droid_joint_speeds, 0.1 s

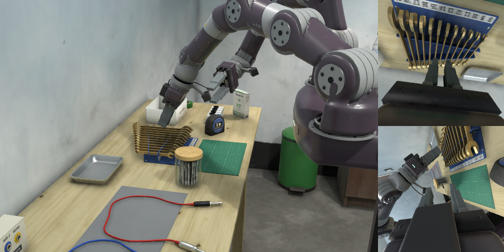R joints 48 23 66 57 -123 -82 118, 409 -299 162, 36 84 -40, -14 -38 -92, 42. L joints -42 63 3 65 -28 34 63, 540 -171 97, 39 -1 -92, 0 100 -1, 18. Torso joints 708. Base. Camera 184 1061 540, 21 -92 -34, -97 -22 1

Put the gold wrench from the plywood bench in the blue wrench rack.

[0.00, 0.01, 0.00, -0.01, 0.00, 0.00, 0.00, 0.55, -0.01, -0.23, -0.04, 0.13, 0.20, 0.15, -0.19, 0.39, 0.000, 0.000, 0.000, 0.00]
